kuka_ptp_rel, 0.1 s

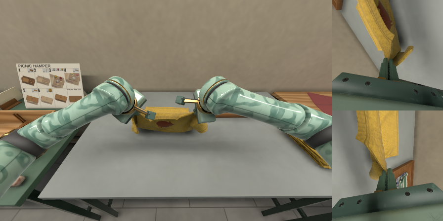R joints 88 36 -71 122 90 -122 22, 544 -129 992, 63 -1 -78, 78 10 62, 3. L joints 78 31 -60 121 90 -132 -11, 543 121 990, 62 -1 -78, -61 62 -49, 2. Torso joints 256. Base. Head 0 40. Camera 186 0 1300, 76 0 -64, 0 -100 0

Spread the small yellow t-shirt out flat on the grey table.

R: PTP_REL {A1 -1.09, A2 0.58, A3 -1.20, A4 2.15, A5 -0.83, A6 -0.29, A7 1.96}
R: GRIP(4.9)
L: PTP_REL {A1 -1.13, A2 0.71, A3 -1.19, A4 2.01, A5 -0.42, A6 -0.10, A7 2.30}
L: GRIP(2.6)
